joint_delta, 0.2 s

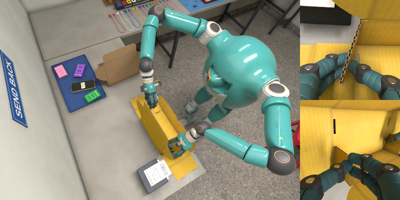R joints 115 67 -99 102 123 -38 -51, 537 -69 98, 15 59 -79, -12 81 58, 0, tips 0 -5 145, 12 5 146, -12 5 146. L joints 105 68 -99 120 -139 60 5, 564 186 26, 65 -2 -76, -2 -100 1, 0, tips 0 4 143, 12 -7 146, -12 -11 147. Torso joints 433. Base. Camera 793 280 956, -28 -40 -88, -87 50 5

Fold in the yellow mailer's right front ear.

R528540495531530447502529t500478501i500516500m500521501 L488493492482502489498501t500479488i500519491m500522490 T499
